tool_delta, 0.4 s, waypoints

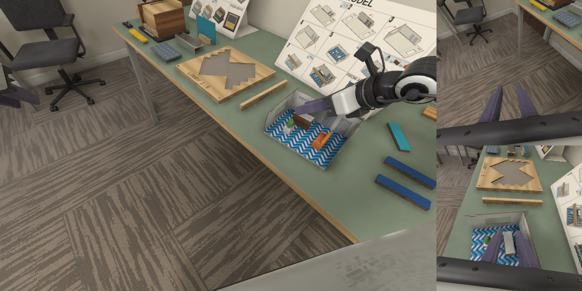R 252 378 448, -37 72 59, 86 1 52, 32. L -479 309 392, -19 77 61, 95 0 30, 32. Base. Camera 450, 0 78 63, 100 0 0

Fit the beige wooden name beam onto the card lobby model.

R574490492464498539500 L500500500500500500500 B500500500
